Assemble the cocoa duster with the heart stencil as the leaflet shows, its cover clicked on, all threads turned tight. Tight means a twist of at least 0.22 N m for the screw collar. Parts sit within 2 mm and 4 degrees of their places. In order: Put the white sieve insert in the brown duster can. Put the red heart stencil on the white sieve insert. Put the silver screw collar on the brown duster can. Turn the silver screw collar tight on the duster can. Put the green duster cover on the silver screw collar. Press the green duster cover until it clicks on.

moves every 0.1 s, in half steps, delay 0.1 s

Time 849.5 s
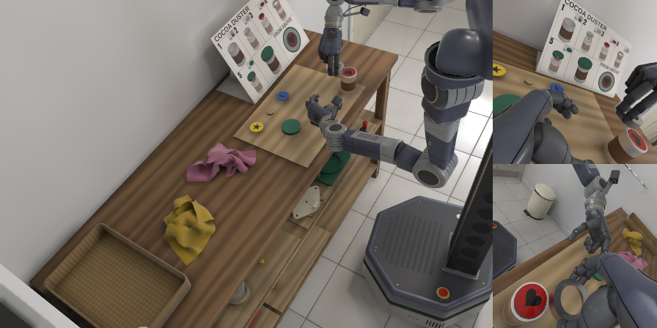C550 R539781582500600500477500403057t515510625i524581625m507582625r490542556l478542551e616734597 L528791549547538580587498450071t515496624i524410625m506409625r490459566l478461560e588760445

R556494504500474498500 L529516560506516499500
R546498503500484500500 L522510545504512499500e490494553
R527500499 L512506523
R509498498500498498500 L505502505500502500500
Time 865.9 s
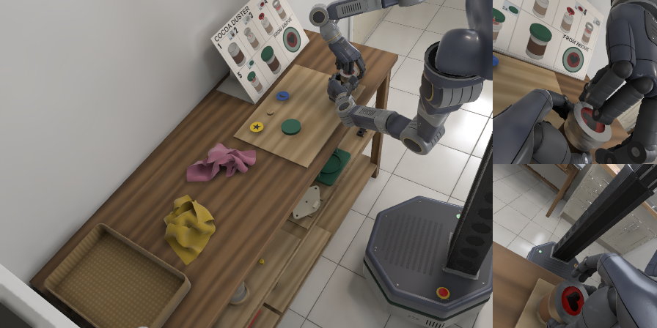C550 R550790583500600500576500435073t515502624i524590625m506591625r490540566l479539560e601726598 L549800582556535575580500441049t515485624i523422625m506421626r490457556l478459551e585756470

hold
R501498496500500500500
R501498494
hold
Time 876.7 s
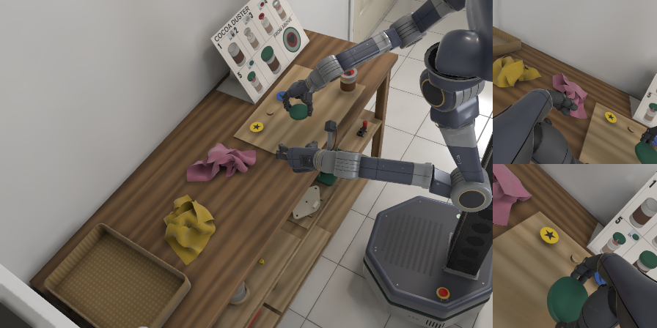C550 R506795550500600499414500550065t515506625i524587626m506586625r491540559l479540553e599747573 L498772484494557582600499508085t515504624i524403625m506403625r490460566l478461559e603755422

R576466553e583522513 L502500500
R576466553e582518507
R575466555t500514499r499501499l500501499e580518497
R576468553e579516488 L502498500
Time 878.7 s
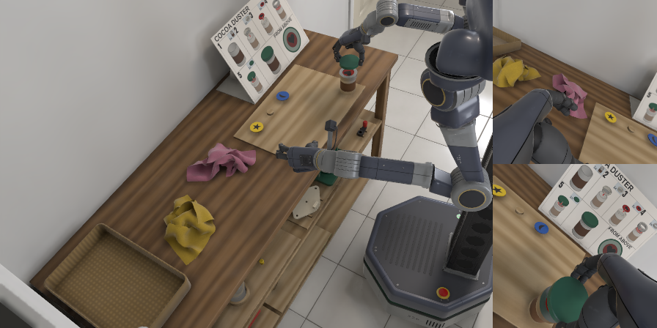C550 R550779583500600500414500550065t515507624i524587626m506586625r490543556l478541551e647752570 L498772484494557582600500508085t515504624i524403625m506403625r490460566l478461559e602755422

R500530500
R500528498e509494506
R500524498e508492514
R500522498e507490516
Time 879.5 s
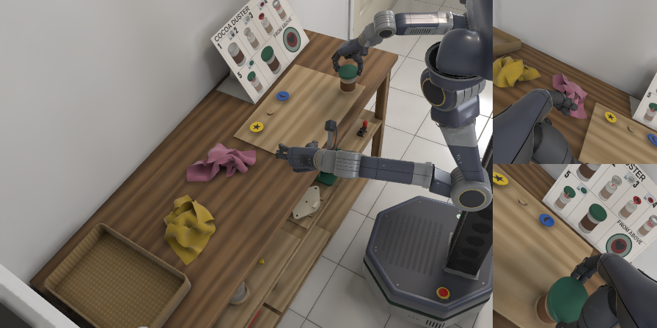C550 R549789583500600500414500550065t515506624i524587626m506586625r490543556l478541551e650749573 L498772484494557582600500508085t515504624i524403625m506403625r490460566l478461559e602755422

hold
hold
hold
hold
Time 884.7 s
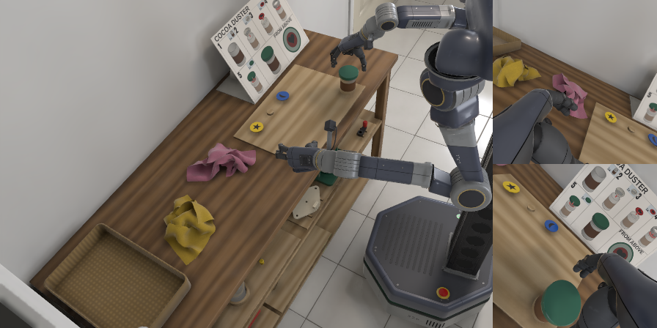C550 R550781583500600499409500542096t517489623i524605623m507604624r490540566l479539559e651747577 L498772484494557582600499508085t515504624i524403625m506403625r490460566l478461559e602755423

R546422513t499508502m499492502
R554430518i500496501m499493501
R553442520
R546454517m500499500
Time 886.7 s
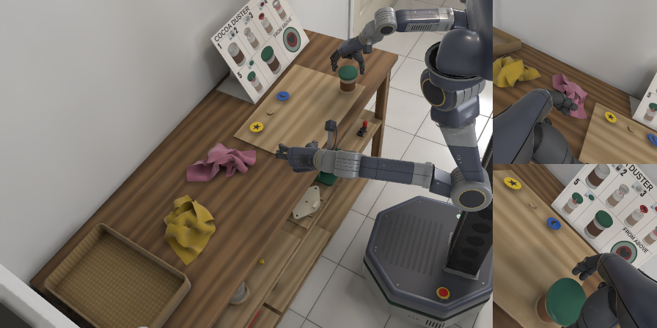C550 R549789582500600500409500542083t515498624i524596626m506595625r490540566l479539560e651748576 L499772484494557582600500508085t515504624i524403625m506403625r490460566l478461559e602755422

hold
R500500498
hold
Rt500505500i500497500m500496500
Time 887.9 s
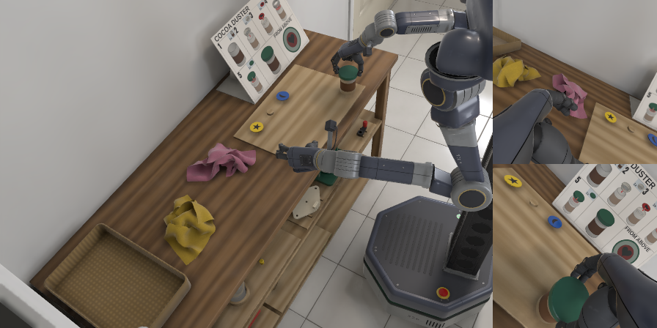C550 R549789582500600500409500542065t515507624i524588626m506588625r490540564l479539558e651748575 L498772484494557582600500508085t515504624i524403625m506403625r490460566l478461559e602755422

R502496500m500492499r500500497
R502492500r500500497l500500498
R500490498r500500497l500500498
R500492498
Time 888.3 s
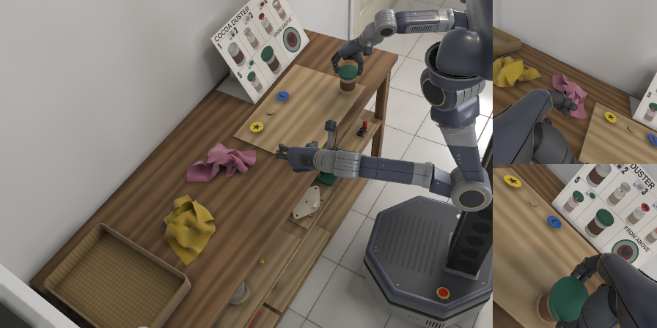C550 R549789582500600500409500542065t515508625i524587626m506588625r490540561l479540555e651748575 L498772484494557582600500508085t515504624i524403625m506403625r490460566l478461559e602755422

R500494498r500501497l500501498
R502496498
hold
Rr500501499l500501498
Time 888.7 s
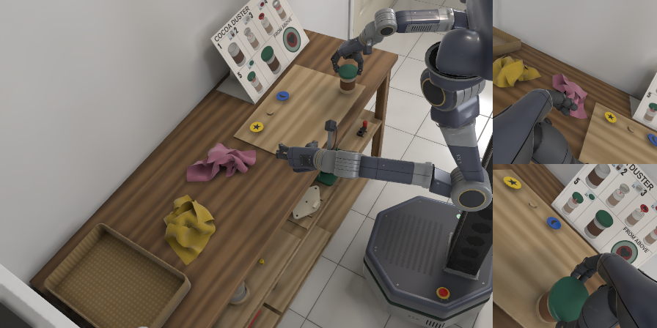C550 R549788582500600500409500542065t515508625i524587626m506588625r490541558l479541553e651748576 L498772484494557582600500508085t515504624i524403625m506403625r490460566l478461559e602755422

hold
R502500498
R502504498r499501499
R500506498
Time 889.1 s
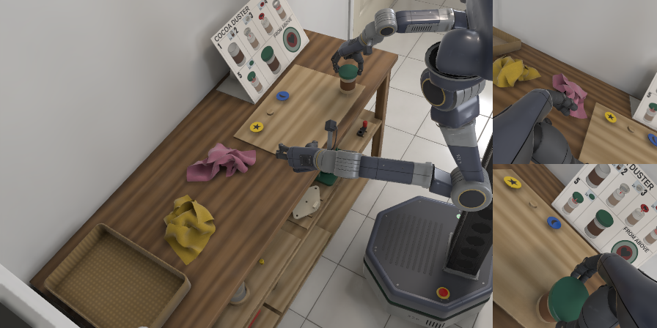C550 R549789582500600500409500542065t515508625i524587626m506588625r490542557l478542551e651748576 L498772484494557582600500508085t515504624i524403625m506403625r490460566l478461559e602755422

R500504498
R502502498
hold
hold
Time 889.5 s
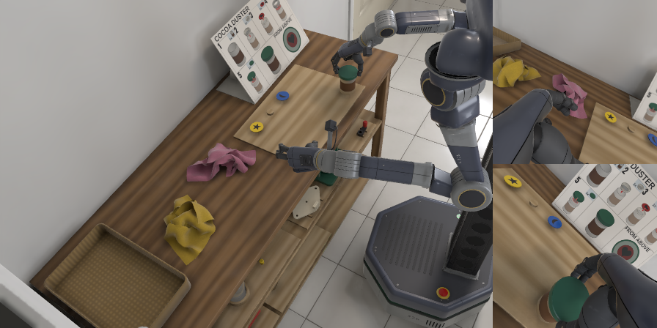C550 R549789582500600500409500542065t515508625i524587626m506588625r490542556l478542551e651748575 L498772484494557582600500508085t515504624i524403625m506403625r490460566l478461559e602755422

hold
R502500500500498500500t500507500i500497500m500496500
Rt500499500i500499500m500499500
R502498498500496500500t500498500i500502500m500501500
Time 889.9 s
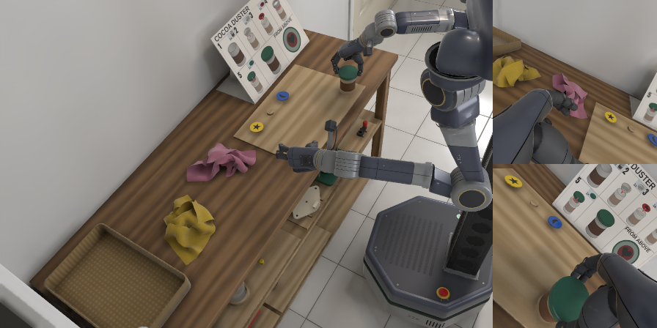C550 R549789582500600500409500541066t515507625i524588626m506588625r490542556l478542551e651747576 L498772484494557582600500508085t515504624i524403625m506403625r490460566l478461559e602755422

R502496498t500498500i500503500m500503500
R500482500500498500500t500497500i500504500m500504500
R502464500t500492500i500507500m500507500r500499502l500499501
R504446499r501497503l501497503
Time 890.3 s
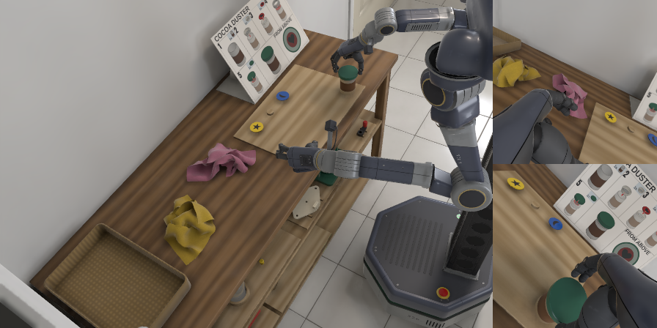C550 R549786582500600499408500539076t515502625i524593626m506593625r490542557l478541551e651747577 L498772484494557582600500508085t515504624i524403625m506403625r490460566l478461559e602755422

R510432502r500499506l501498505
R525424507t500498500r500499504
R542422514r500500503l500500502
R554432518r500500502l500500503
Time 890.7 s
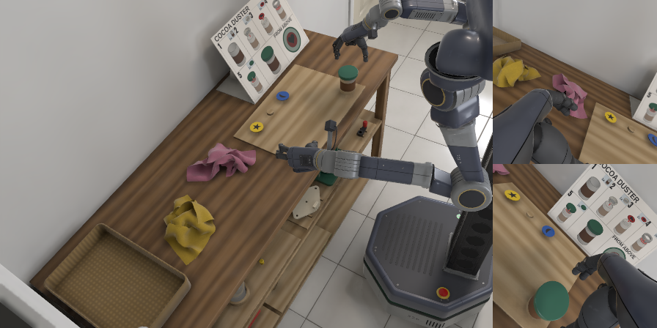C550 R554770584500600500408500539085t515497625i524596626m506596625r490540562l479539556e653744581 L498772484494557582600499508085t515504624i524403625m506403625r490460566l478461559e602755422

R559444519r500500502
R552458518r500500502
R540472514r500500502l500500502
R521484506r500500502
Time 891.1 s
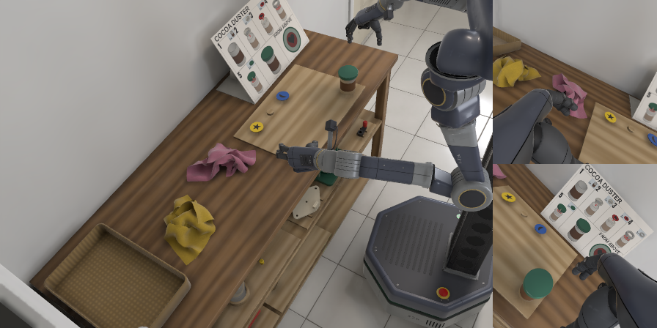C550 R565760588500600500408500539085t515497625i524596626m506596625r490540565l478539559e661739581 L499772484494557582600500508085t515504624i524403625m506403625r490460566l478461559e602755422

hold
hold
R502500500
hold
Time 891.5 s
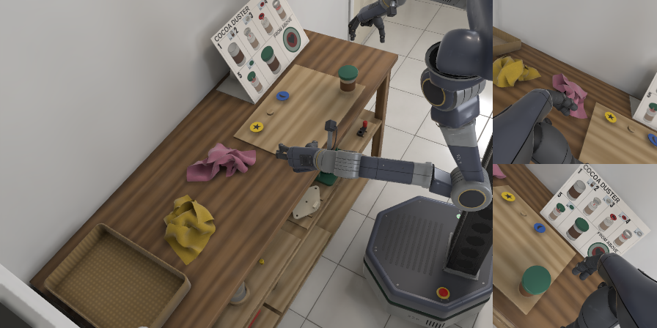C550 R566760589500600500408500539085t515497625i524596626m506596625r490540566l478539560e662739581 L498772484494557582600499508085t515504624i524403625m506403625r490460566l478461559e602755423

hold
hold
hold
hold
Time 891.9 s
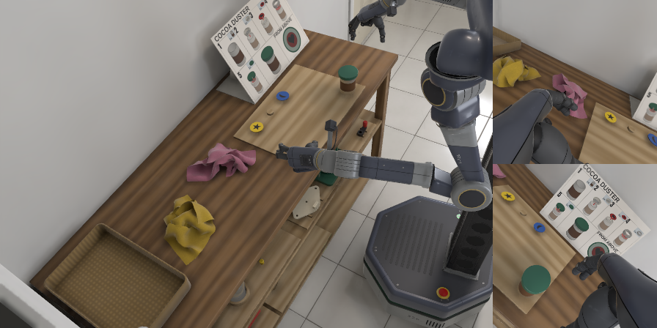C550 R566760589500600499408500539085t515497625i524596626m506596625r490540566l478539560e662739581 L498772484494557582600500508085t515504624i524403625m506403625r490460566l478461559e602755423

hold
hold
hold
hold
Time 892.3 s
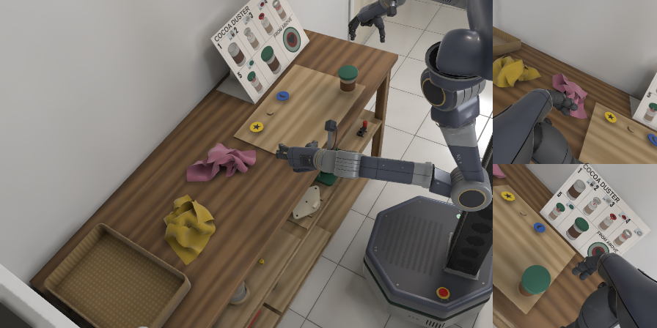C550 R566760589500600500408500539085t515497625i524596626m506596625r490540566l478539560e662739581 L498772484494557582600500508085t515504624i524403625m506403625r490460566l478461559e602755423

hold
hold
hold
hold
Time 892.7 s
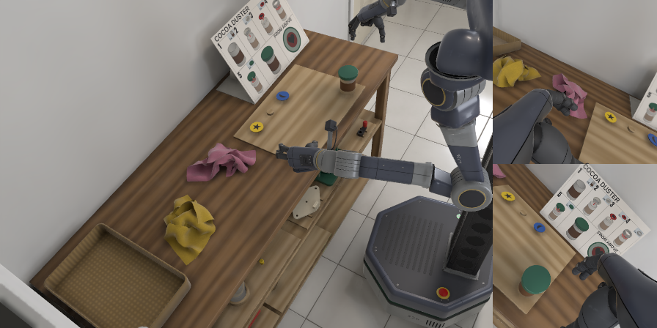C550 R566760589500600500408500539085t515497625i524596626m506596625r490540566l478539560e662739581 L498772484494557582600500508085t515504624i524403625m506403625r490460566l478461559e602755423

done
